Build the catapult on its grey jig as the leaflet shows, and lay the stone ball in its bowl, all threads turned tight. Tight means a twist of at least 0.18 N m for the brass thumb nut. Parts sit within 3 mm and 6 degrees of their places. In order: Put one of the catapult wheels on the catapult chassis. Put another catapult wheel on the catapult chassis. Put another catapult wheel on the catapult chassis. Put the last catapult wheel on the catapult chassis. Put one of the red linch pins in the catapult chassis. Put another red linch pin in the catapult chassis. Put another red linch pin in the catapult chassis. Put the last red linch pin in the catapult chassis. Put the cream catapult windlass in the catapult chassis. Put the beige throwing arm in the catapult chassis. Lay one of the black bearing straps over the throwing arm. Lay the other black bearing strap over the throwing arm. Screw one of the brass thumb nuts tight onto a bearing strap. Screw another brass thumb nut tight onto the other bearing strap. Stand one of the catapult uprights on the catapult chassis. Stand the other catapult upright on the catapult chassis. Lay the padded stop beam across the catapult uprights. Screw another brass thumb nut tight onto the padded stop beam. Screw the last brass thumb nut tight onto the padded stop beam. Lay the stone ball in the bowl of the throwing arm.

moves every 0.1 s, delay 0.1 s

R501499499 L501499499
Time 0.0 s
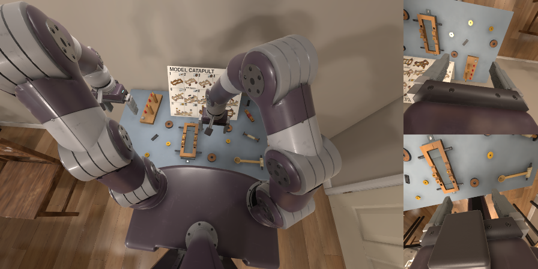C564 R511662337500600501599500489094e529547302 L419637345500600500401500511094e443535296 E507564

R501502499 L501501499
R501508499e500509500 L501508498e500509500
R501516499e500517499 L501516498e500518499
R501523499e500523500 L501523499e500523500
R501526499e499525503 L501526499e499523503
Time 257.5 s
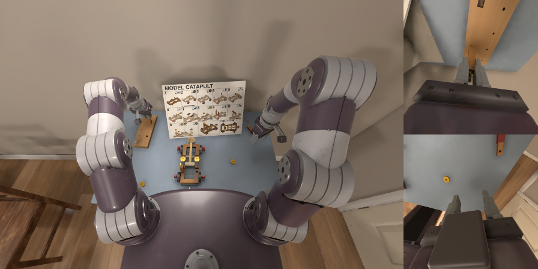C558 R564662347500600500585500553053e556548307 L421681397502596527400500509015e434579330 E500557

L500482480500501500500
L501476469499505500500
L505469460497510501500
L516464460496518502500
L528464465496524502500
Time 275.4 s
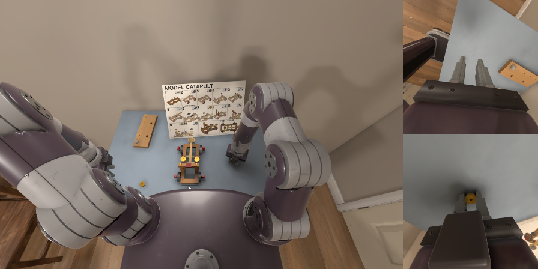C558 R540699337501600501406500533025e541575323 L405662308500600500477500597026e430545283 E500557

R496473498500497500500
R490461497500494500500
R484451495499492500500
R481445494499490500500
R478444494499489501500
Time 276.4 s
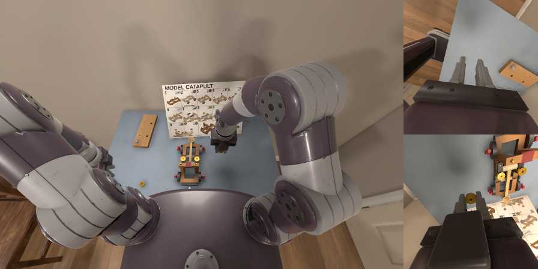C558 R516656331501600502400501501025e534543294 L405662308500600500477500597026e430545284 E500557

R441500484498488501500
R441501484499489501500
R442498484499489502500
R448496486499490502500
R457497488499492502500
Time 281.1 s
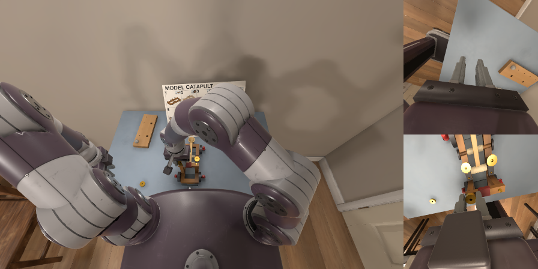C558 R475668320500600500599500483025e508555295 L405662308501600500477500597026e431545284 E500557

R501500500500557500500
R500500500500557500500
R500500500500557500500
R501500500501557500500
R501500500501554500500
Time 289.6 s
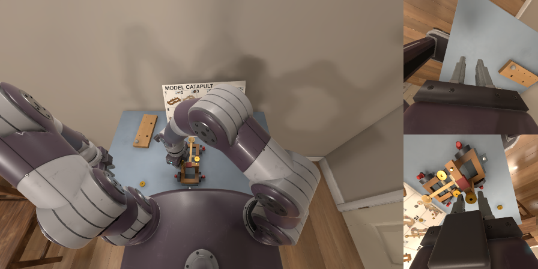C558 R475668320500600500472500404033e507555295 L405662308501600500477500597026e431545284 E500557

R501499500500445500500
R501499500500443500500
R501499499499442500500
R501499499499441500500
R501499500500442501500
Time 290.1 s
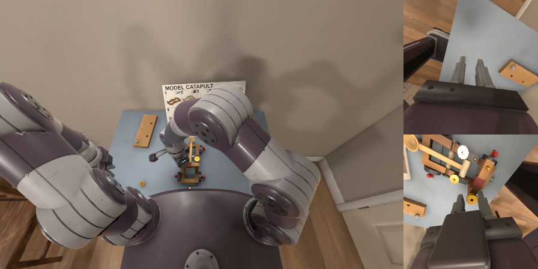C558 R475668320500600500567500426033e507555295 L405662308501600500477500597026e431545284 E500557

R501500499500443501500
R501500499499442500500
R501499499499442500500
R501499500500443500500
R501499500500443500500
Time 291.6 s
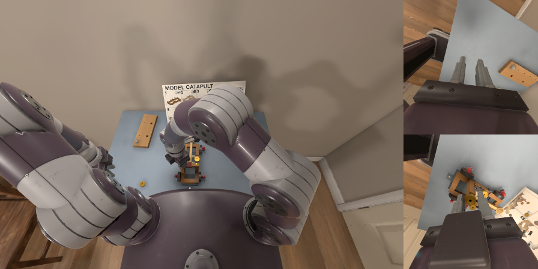C558 R475668320500600500425500566033e507555295 L405662308501600500477500597026e431545284 E500557

R501499499500442500500
R501499499500446501500
R501499499500454501500
R501499499500472500500
R501500500500490500467
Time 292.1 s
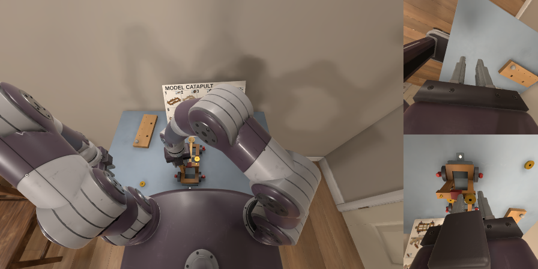C558 R475668320500600500404500471033e508555295 L405662308501600500477500597026e431545284 E500557

R501500500
hold
hold
R501500499500504500500
R501500499500520500500
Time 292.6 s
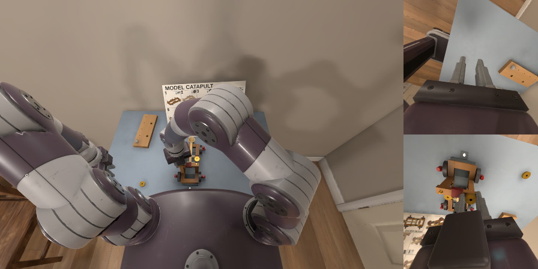C558 R475668320500600500407500463025e507555295 L405662308501600500477500597026e431545284 E500557

R501500499501538500500
R501500500501551500500
R500500500500556500500
R500500500500558500500
R500500499500558500500
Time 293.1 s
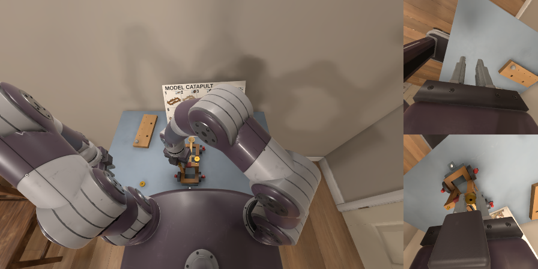C558 R475668321500600500409500542025e507555295 L405662308500600500477500597026e431545284 E500557

R500500499501558500500
R501500500501558500500
R501500500500558500500
R501500500500558500500
R501500500501558500500
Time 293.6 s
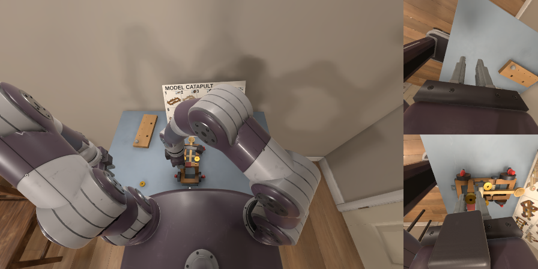C558 R475668321501600500495500600025e507555295 L405662308501600500477500597026e431545284 E500557

R501500499501558500500
R500500500501558500500
R500500500501557500500
R501500500500557500500
R501500500500558501500
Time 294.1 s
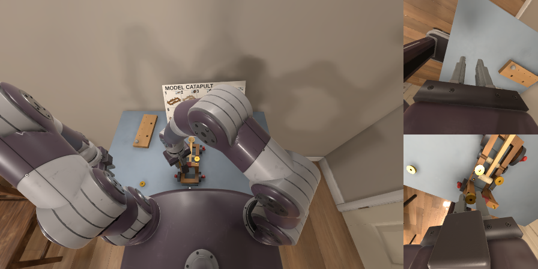C558 R475668320501600500586499551025e507556295 L405662308501600500477500597026e431545284 E500557

R501500499501559500500
R500500499501558500500
R500500499501558500500
R501500500500557501500
R501500500501557501500
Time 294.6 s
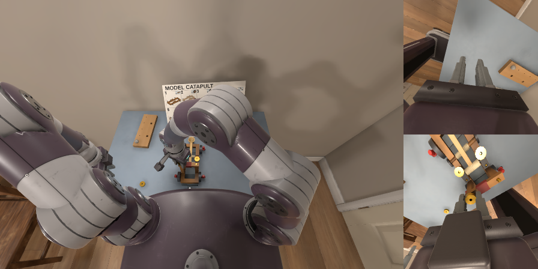C558 R475669320501600500585499447025e507556295 L405662308501600500477500597026e431545284 E500557

R501500500501558500500
R500500500501558500500
R500500500501557500500
R501500500501553500500
R501500500501546500500
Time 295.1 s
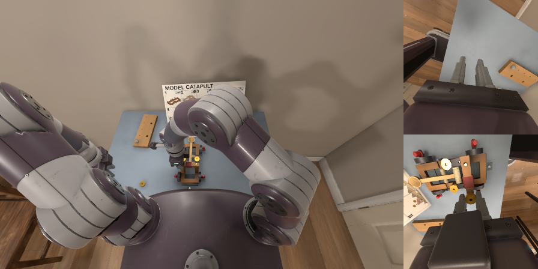C558 R475669320501600500494500400025e507556295 L405662308501600500477500597026e431545284 E500557

R501500499501528500500
R501500499501510500500
hold
R501500500500500501500
hold
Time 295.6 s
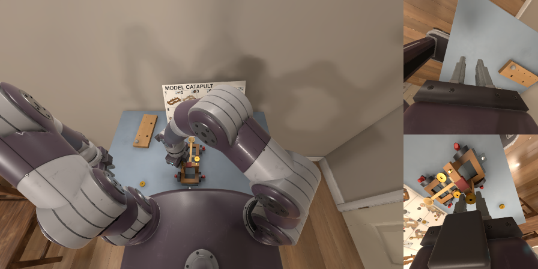C558 R475669320500600500461500408025e507556295 L405662308501600500477500597026e431545284 E500557

hold
R500500500500500500510
R500500500500500500508
hold
hold
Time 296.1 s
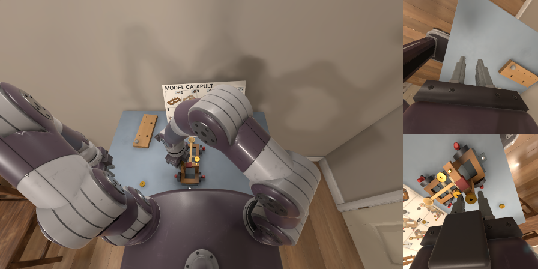C558 R475669321500600500461500408033e507556295 L405662308501600500477500597026e431545284 E500557

R502499499500497500500
R501499499500480500500
R501499499500462500500
R501499499500450501500
R501500500500445501500
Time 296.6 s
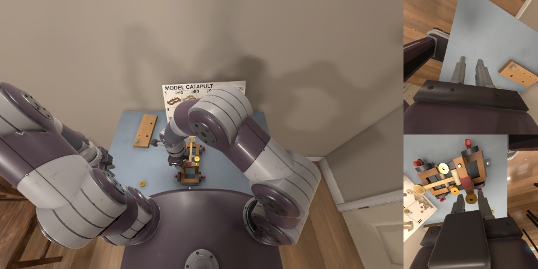C558 R475669320501600500499500400033e507556295 L405662308501600500477500597026e431545284 E500557

R501500500500443500500
R501499499499442500500
R501499499499442500500
R501499500500442501500
R501500500500442501500
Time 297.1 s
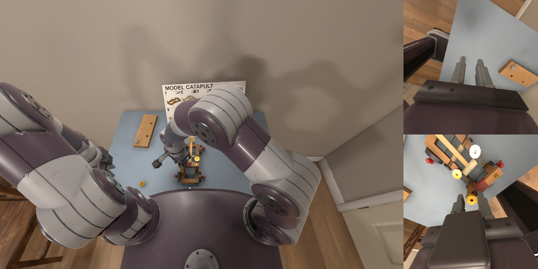C558 R475669320500600500587500451033e507556295 L405662308501600500477500597026e431545284 E500557

R501499499499442500500
R501499499499443500500
R501499500500442500500
R501500500500442500500
R501500499500442500500
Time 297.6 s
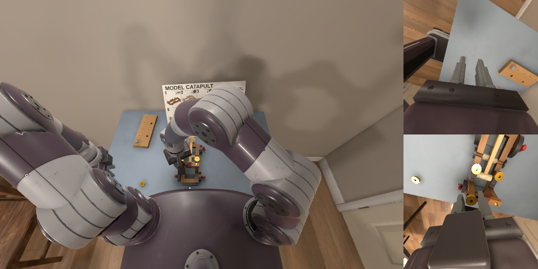C558 R475669321500600500584500555033e507556295 L405662308501600500477500597026e431545284 E500557

R501499499500442500500
R501499499500442500500
R501499499499442500500
R501500500499442500500
R501500500500443501500
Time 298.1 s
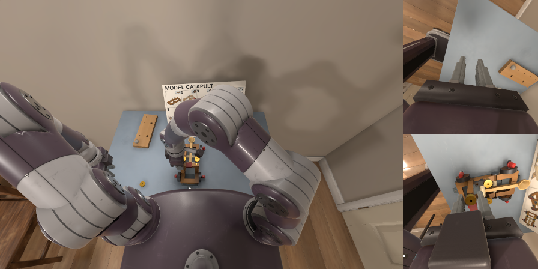C558 R475669320501600500490500599033e507556295 L405662308501600500477500597026e431545284 E500557

R501499499500443501500
R501499499500442500500
R501499500500442500500
R500499500500442500500
R501499499500443501500
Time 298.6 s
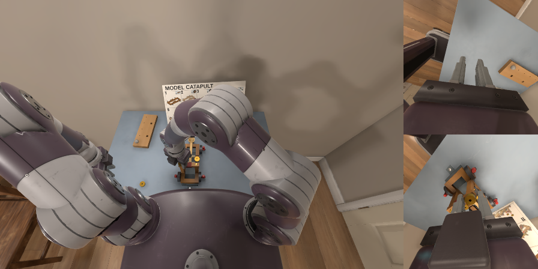C558 R475669321500600500404500528033e507556295 L405662308501600500477500597026e431545284 E500557

R501500499499446501500
R501500500500454500500
R501499500500473500500
R501499499500490500467
hold
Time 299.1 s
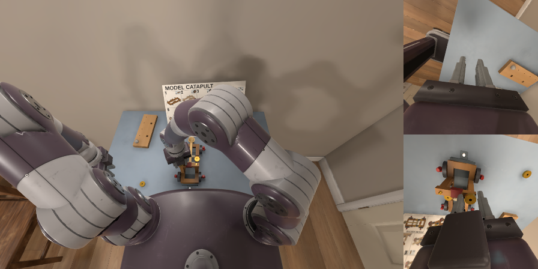C558 R475669320500600500407500463032e507556295 L405662308501600500477500597026e431545284 E500557

hold
hold
R501499499500504500500
R501499499500520500500
R501500499500538500500
R501500499500550500500
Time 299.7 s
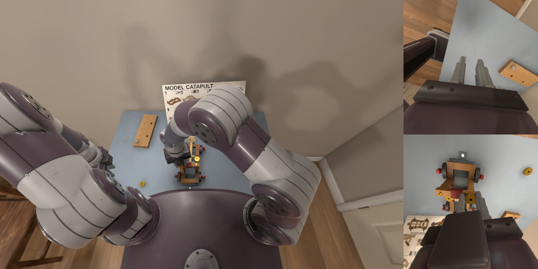C558 R475669320500600500403500475025e507556295 L405662308501600500477500597026e431545283 E500557

R501500499500555500500
R500500499500558500500
R500500499500558500500
R500500500500557500500
R501500500501557500500
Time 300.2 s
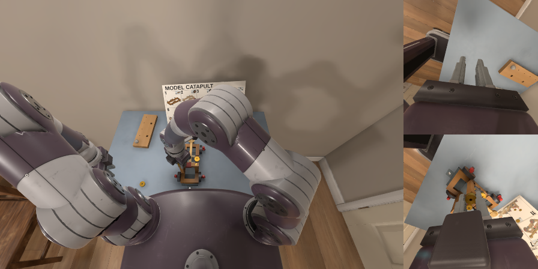C558 R475669320500600500428500569025e507556295 L405662308501600500477500597026e431545284 E500557

R501500500501558500500
R501500500501558500500
R501500500500558500500
R500500500501558500500
R500500500501557500500
